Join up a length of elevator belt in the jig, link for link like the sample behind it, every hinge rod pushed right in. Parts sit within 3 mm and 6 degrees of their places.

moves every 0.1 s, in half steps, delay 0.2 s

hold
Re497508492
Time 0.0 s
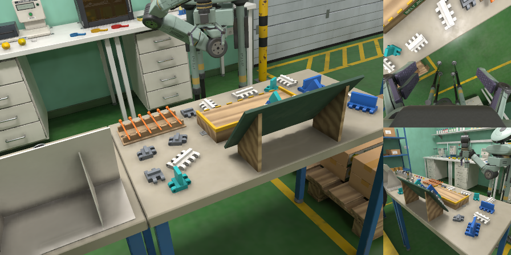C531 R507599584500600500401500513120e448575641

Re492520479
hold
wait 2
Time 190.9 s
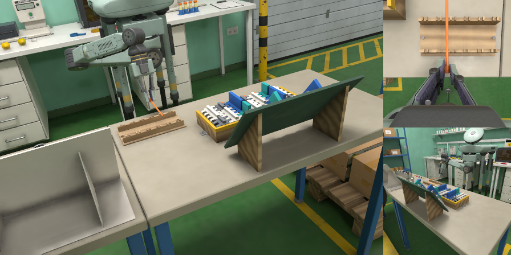C531 R449634543513594469408500461011e362601594

R594496552
R596502553
R595512555
R586526552e574500438
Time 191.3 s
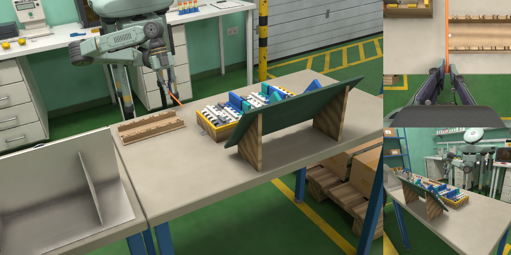C531 R468632553513594469408500461011e375592584

R576538545e569514439
R559538526e556510456
R542526502e539500474
R527514490
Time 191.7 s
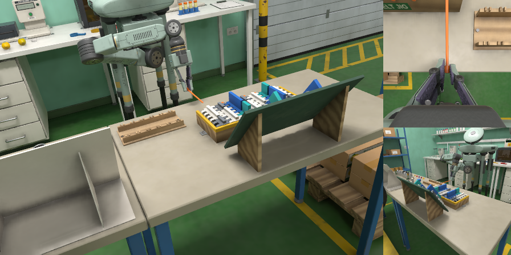C531 R485638563513594469408500461011e389591573

hold
R503500497499498499500
hold
hold
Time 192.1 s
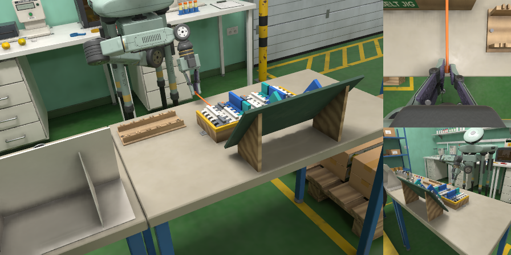C531 R490641562513594469408500461011e392592571

hold
R501500496
R504500493499502501500
R505500491
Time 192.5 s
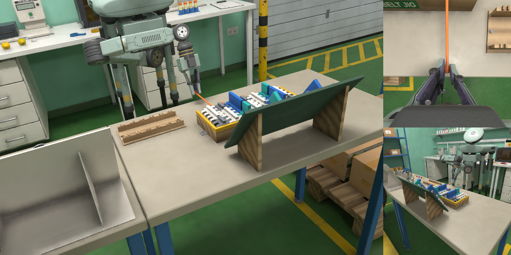C531 R490641562514594469408500460011e392592571

R503500491
R501500490
R504500490
R505500491
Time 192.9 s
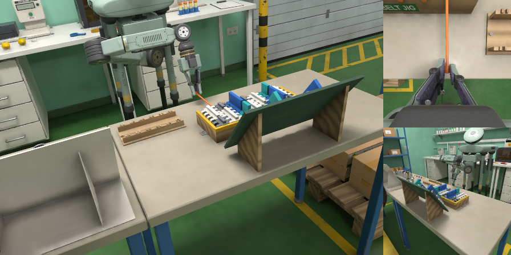C531 R491641560513594468408499461011e393591571

R504500490
R503500491
R501500493
R501500496
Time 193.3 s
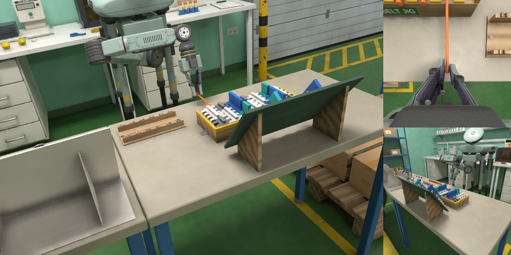C531 R492641558513594468408499461011e394592570

hold
hold
hold
R507500484
R513500466
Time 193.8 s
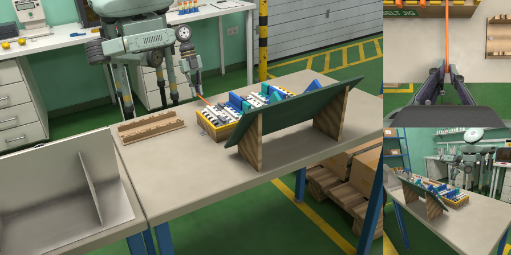C531 R492641558513594468408499461011e394592570

R519500454
R519500454499500499500
R519498454
R519500454
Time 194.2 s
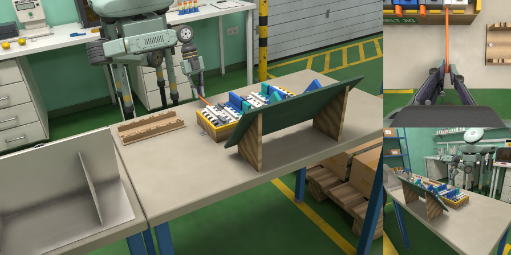C531 R495641551513594468408499461011e397593568

R519500454
R519500454
R520498453
R520500456
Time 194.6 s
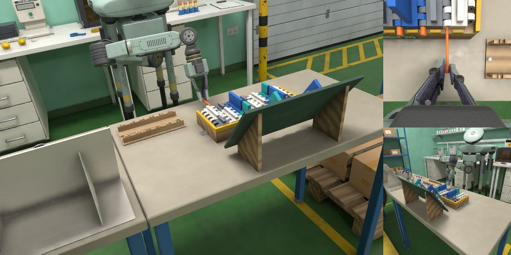C531 R499641542513594468408500461011e401594566

R519500457
R516500460499500499513
R511500474
R504500490
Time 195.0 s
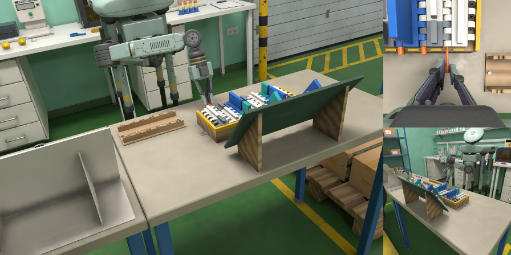C531 R503641533513594468408500461011e406595564

hold
hold
hold
R499500504
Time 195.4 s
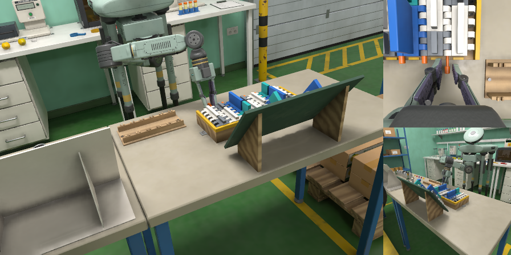C531 R504641530514594468408500461024e407595564

R492500520
R484500537
R478498546
R477500542
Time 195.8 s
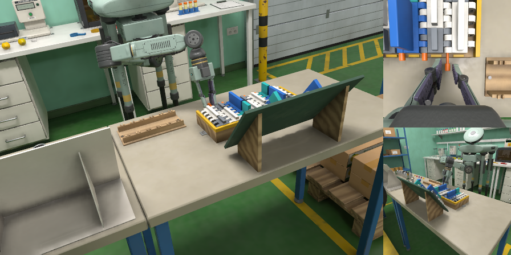C531 R502641534514594468408500461024e404594565

R478500523
R479502505
R483502492501498501500
R490502485
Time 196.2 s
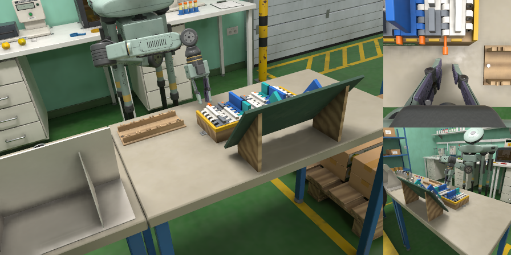C531 R497641539514593467408500461024e399594567

R500500477
R507500473
R511500474
R511500477
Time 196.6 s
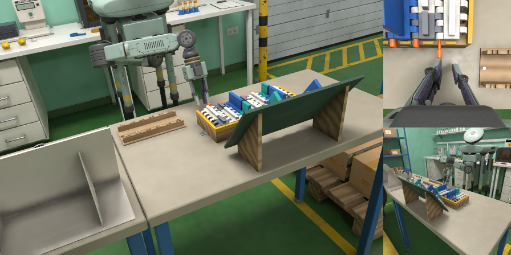C531 R497641535514594468408500460024e399595567

R508500483
R504500490
R501500496
hold
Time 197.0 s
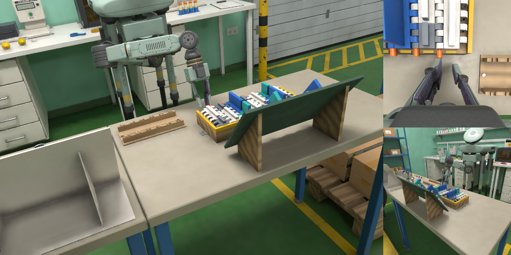C531 R498641532514594468408500460024e402595566

hold
R496488518499500499500
R499474535
R522454541499500499500
R550438534497500500540e551478490
